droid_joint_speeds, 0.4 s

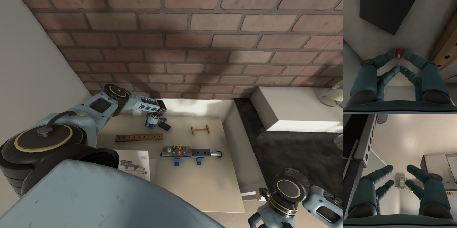R joints 58 66 -94 127 88 -100 136, 191 -268 1063, -61 -20 -76, 31 -95 0, 26, tips 18 -21 131, 19 21 131, -19 20 131, -19 -21 131. L joints 62 37 -115 55 -103 64 -120, 438 412 874, -20 37 -91, -88 -47 0, 12, tips 18 12 130, 19 -16 131, -19 -6 130, -19 6 130. Torso joints 924. Base. Camera 118 37 1616, 52 31 -80, 50 -86 0

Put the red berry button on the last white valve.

[0.00, 0.00, 0.00, 0.00, 0.00, 0.00, 0.00, 0.77, 0.000, 0.000, 0.000, 0.000, 0.000, 0.000, 0.000, 0.000, 0.000, 0.000, 0.000, 0.000, 0.35, 0.26, -0.08, 0.86, -0.23, 0.27, 0.29, 1.00, 0.000, 0.010, 0.006, 0.000, -0.010, 0.004, 0.000, -0.011, 0.006, 0.000, 0.010, 0.006, 0.001, 0.000, 0.000, 0.000]
